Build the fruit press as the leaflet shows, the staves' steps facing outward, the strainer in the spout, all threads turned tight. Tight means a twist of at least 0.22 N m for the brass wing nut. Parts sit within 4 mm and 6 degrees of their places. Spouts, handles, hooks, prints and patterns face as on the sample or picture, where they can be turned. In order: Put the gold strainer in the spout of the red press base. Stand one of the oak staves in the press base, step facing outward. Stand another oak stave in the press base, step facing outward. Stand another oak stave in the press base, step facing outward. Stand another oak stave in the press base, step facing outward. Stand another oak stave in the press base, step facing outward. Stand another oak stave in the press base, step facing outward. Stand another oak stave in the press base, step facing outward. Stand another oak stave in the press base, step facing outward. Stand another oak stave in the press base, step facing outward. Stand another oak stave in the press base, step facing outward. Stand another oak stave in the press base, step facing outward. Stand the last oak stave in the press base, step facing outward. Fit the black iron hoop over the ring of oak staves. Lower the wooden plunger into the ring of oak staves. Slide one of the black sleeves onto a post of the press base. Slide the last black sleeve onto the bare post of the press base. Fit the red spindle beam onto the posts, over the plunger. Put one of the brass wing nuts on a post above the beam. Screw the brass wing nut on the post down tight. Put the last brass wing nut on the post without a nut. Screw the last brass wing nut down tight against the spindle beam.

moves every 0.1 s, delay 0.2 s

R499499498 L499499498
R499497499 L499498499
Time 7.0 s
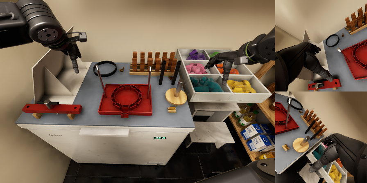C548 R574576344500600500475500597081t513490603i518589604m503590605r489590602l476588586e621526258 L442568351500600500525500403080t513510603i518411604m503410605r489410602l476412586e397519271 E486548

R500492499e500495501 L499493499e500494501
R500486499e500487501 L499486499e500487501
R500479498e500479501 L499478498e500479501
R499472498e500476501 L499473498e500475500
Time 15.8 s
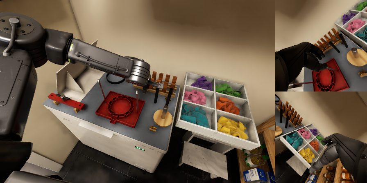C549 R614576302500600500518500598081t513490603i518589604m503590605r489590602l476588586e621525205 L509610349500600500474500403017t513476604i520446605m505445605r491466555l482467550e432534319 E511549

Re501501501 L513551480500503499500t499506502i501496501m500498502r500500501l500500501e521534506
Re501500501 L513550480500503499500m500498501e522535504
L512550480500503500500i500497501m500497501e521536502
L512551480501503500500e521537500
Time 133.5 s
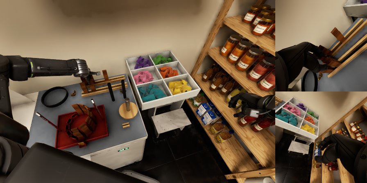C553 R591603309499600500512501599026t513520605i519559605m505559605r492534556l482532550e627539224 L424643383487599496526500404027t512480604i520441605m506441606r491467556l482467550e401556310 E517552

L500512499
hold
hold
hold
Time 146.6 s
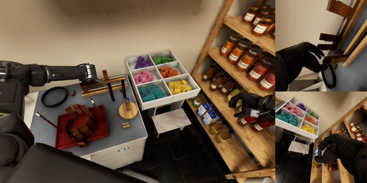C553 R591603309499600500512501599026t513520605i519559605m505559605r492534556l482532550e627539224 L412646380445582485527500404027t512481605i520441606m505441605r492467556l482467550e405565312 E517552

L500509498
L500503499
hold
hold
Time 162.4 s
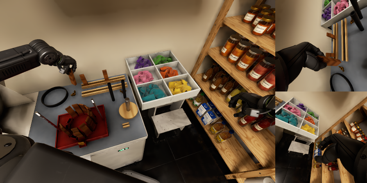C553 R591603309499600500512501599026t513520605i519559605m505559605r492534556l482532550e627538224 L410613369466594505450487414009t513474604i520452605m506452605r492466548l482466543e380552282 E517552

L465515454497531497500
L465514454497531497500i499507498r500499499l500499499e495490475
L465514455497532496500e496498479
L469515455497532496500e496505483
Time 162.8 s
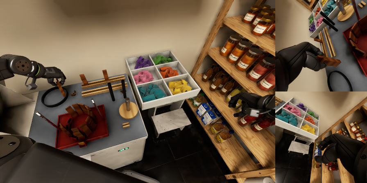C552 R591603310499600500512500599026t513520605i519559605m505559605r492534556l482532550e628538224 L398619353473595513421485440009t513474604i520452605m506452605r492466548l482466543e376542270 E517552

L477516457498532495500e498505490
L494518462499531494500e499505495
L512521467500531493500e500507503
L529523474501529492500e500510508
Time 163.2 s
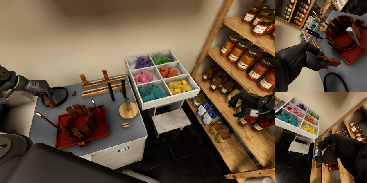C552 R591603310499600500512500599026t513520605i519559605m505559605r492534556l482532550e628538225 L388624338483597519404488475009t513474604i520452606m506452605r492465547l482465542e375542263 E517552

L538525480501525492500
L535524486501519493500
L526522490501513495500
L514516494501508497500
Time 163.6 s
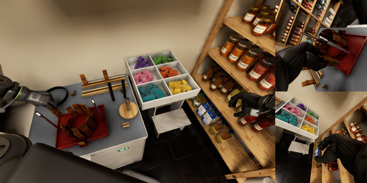C552 R591603310499600500512500599026t513520605i519559605m505559605r492534556l482532550e628538225 L396632328500597523401497511009t513474604i520452606m506452605r492465547l482465542e375545264 E517552

L506510497
L502505498
hold
hold
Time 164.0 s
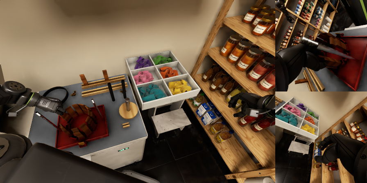C552 R591603310499600500512501599026t513520605i519559605m505559605r492534556l482532550e628538224 L403639326507597523403502523009t513474604i520452606m506452605r492465547l482465542e376548268 E517552

hold
hold
L500500499499498500500
L500501498499497501500
L500502498499497501500
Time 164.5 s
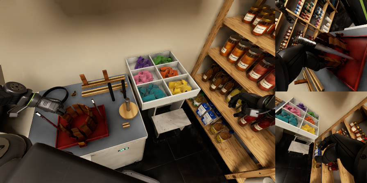C552 R591603310499600500512500599026t513520605i519559605m505559605r492534556l482532550e628538225 L403640326507597523403502523009t513474604i520452606m506452605r492465547l482465542e376548269 E517552

L500502498
L500503499
L500504499
L500505499
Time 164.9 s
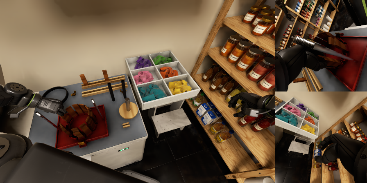C552 R591603310499600500512500599026t513520605i519559605m505559605r492534556l482532550e628538225 L403641326506597522402501520009t513474604i520452606m506452605r492465547l482465542e376548269 E517552

L501505499
L501506499
L501506499
L500506499
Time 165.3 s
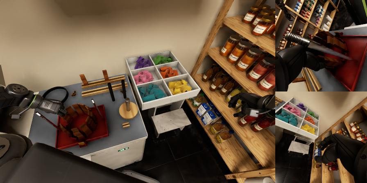C552 R591603310499600500512500599026t513520605i519559605m505559605r492534556l482532550e628538225 L403643326506597522402501520009t513474604i520452606m506452605r492465547l482465542e376549270 E517552

L500505499
L500505499t502486496m499506498r499499500
L500506499
L500506499
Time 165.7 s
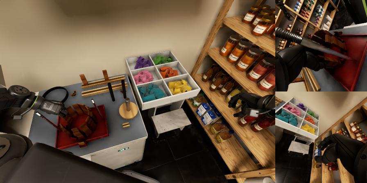C552 R591603310499600500512500599026t513520605i519559605m505559605r492534556l482532550e628538225 L403645326506597522402501520009t513474604i520452606m506452605r492465547l482465542e376550271 E517552

L500506498
hold
hold
hold
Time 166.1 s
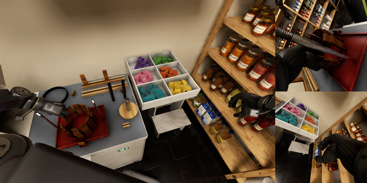C552 R591603310499600500512500599026t513520605i519559605m505559605r492534556l482532550e628538224 L403647326506597522402501520009t513474604i521452606m506451605r491464547l482465542e377551273 E517552

Lt502490497i499505498m499504498
Lt501496499i500502499m500501499
Lt500501500i500499500m500499500
Lt500501500i500499500m500499500
Lt500502500i500498500m500498500
Lt500502500i500498500m500498500
Lt500505500i500493500m500493500r500501501l500500501
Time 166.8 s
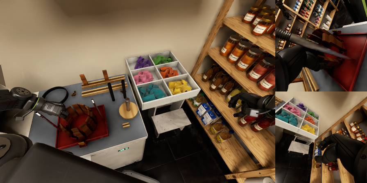C552 R591603310499600500512500599026t513520605i519559605m505559605r492534556l482532550e628538224 L403647326506597522402501520013t513476605i521450606m505450605r491464547l482465542e377551273 E517552

Lt500506500i499491500m500492500r500500503
Lt500503500r500501503l500501503
Lr501503504l501502505
Lr501502504
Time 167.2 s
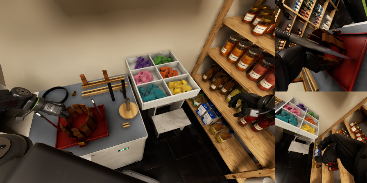C552 R591603310499600500512500599026t513520605i519559605m505559605r492534556l482532550e628538225 L403648326506597522402501520026t513481605i520443606m505443605r491464549l481465543e377551273 E517552

Ll500500503
Lr500500502l500500501
Ll500500501
L500498499r500499502l501501502
L500493499
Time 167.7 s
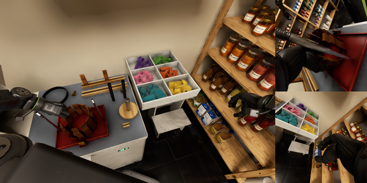C552 R591603310499600500512500599026t513520605i519559605m505559605r492534556l482532550e628538225 L403648326506597522402501520027t513481605i520441606m505441605r492467554l482467548e377551273 E517552

L500486499l500500501
L501474499501498500500
L502463500501496500500
L504452501502492501500
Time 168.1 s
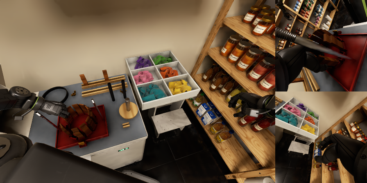C552 R591603310499600500512501599026t513520605i519559605m505559605r492534556l482532550e628538224 L403646326506597522402501520027t513481605i520441606m505441605r492466555l482467550e376550272 E517552

L505445502503489501500
L506439503504485501500
L507437504504483501500
L507437507504481501500
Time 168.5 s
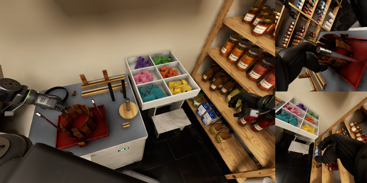C552 R591603310500600500512501599026t513520605i519559605m505559605r492534556l482532550e628538225 L404630327503597525401500512027t513481605i520441606m505441605r492466555l482467550e375544262 E517552

L506441511504481502500
L505451520504479502500
L504462531504478502500
L501476544503476502500
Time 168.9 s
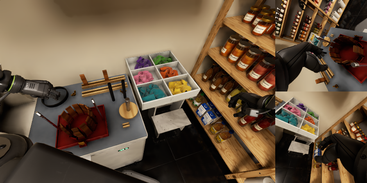C552 R591603310499600500512500599026t513520605i519559605m505559605r492534556l482532550e628538225 L405608329494595529401497490027t513481605i520441606m505441605r492466555l482467550e375534251 E517552

L500487555502475502500
L499495563502474502500
L499498565502474502500
L498498566502474502500
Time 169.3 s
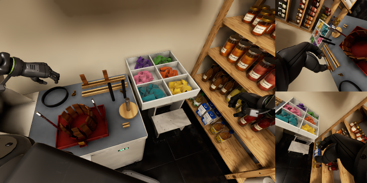C552 R591603310499600500512500599026t513520605i519559605m505559605r492534556l482532550e627538225 L405598344483594528408494462027t513481605i520441606m505441605r492466555l482467550e376531256 E517552

L498498565502474503500
L497498565502473503500
L496499565502472503500
L496501564502472503500e533566558
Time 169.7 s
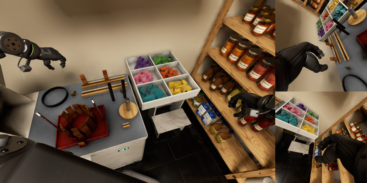C553 R591603310500600500512500599026t513520605i519559605m505559605r492534556l482532550e628538224 L405597367472593522424492435027t513481605i520441606m505441605r492466555l482467550e378540274 E517552

L498505560502472504500e542551559
L502515549503473505500
L505526536503473506500
L506541521504473508500
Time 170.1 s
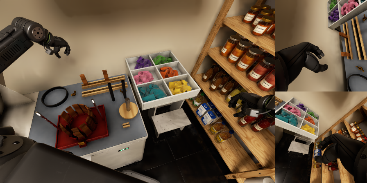C553 R591603309500600500512500599026t513520605i519559605m505559605r492534556l482532550e628538224 L403597389464592512450492414027t513481605i520441606m505441605r492466555l482467550e388563293 E517552

L507553509504472509500
L507562501504472510500
L508566499504473510500
L508566498504474509500
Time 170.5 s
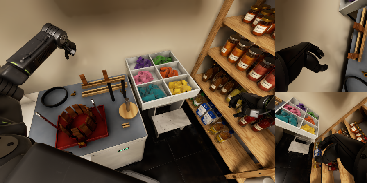C553 R591603309499600500512500599026t513520605i519559605m505559605r492534556l482532550e627538224 L403610399455589501483492402027t513481605i520441606m505441605r492466556l482467550e398572304 E517552

L507564498504476508500
L506560497503481507500
L505553497502486506500
L504543497501492504500
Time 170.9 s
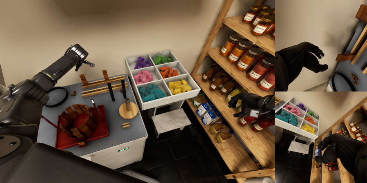C553 R591603309499600500512500599026t513520605i519559605m505559605r492534556l482532550e627538224 L405633399448585489516497401027t513481605i520441606m505441605r492466556l482467550e411583309 E517552

L502533497
L501522497
L500513498
hold
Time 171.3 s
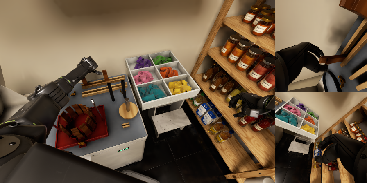C553 R591603309499600500512500599026t513520605i519559605m505559605r492534556l482532550e627538224 L406649398446582483529500404027t513481605i520441606m505441605r492466556l482467550e423589312 E517552

hold
hold
Lt500497500i500505500m500503500
Lt500495500i500507500m500505500
